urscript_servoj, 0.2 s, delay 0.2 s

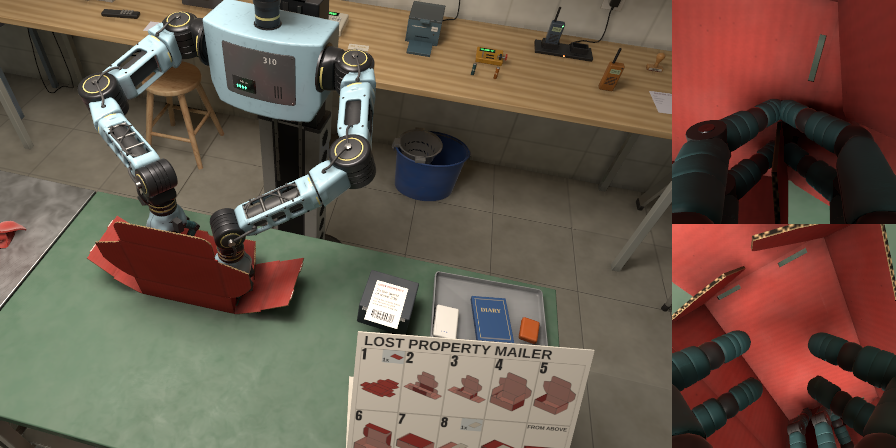R joints 79 21 -88 81 77 -85 -100, 523 -58 912, 6 1 -100, -94 33 -5, 36, tips 19 -29 118, 19 23 114, -19 25 116, -19 -23 115. L joints 81 23 -102 73 88 -72 -22, 527 105 842, -2 -2 -100, -30 95 -2, 0, tips 19 3 130, 19 -7 131, -19 -7 131, -19 5 128. Torso joints 717. Base. Camera 1155 528 1882, -65 -19 -74, -33 94 5
servoj([1.3818, 0.3665, -1.5348, 1.4109, 1.3524, -1.4749, -1.7509]) # right
rq_move(173) # right
set_thumb([0.019, -0.029, 0.118]) # right
set_index([0.019, 0.023, 0.114]) # right
set_middle([-0.019, 0.025, 0.116]) # right
set_ring([-0.019, -0.023, 0.115]) # right
servoj([1.4086, 0.4069, -1.7843, 1.2823, 1.5346, -1.2577, -0.3778]) # left
rq_move(255) # left
set_thumb([0.019, 0.003, 0.130]) # left
set_index([0.019, -0.007, 0.131]) # left
set_middle([-0.019, -0.007, 0.131]) # left
set_ring([-0.019, 0.005, 0.128]) # left
set_torso([0.717])
set_base([0.000, 0.000, 0.0000])

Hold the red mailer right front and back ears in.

servoj([1.3844, 0.4404, -1.5321, 1.4481, 1.3113, -1.5076, -1.1658]) # right
rq_move(176) # right
set_thumb([0.019, -0.025, 0.111]) # right
set_index([0.019, 0.024, 0.110]) # right
set_middle([-0.019, 0.024, 0.111]) # right
set_ring([-0.019, -0.024, 0.110]) # right
servoj([1.4035, 0.4012, -1.7840, 1.2699, 1.5413, -1.2605, -0.3872]) # left
set_thumb([0.019, -0.021, 0.114]) # left
set_index([0.019, 0.028, 0.104]) # left
set_middle([-0.019, 0.028, 0.105]) # left
set_ring([-0.019, -0.025, 0.107]) # left
set_torso([0.716])
set_base([0.000, 0.000, -0.0001])
